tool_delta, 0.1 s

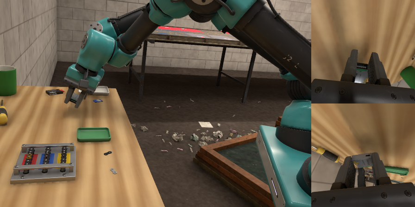R -227 305 897, -30 81 -50, 94 35 0, 34. L -226 310 829, -35 94 -3, -94 -35 -1, 23. Camera 1215, 4 33 94, 99 -11 0

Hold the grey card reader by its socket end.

R498500502500499500466 L501500500500499500477
